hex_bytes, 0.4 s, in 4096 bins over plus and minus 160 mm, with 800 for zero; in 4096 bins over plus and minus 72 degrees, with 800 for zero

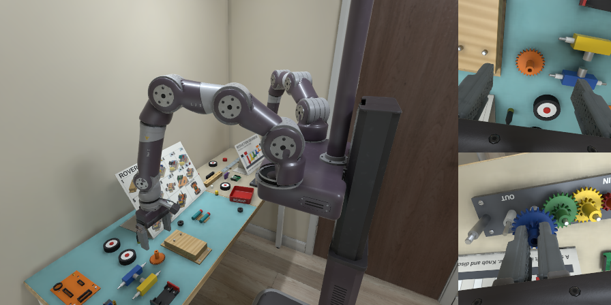R 226 577 1292, 0 100 0, -48 0 -88, 14. L -253 562 626, 0 100 0, -50 0 -87, 90. Base. Camera 684, 0 38 92, 100 1 0

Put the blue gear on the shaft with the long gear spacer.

7FF801811800800800FF680080080080080080009F800800800
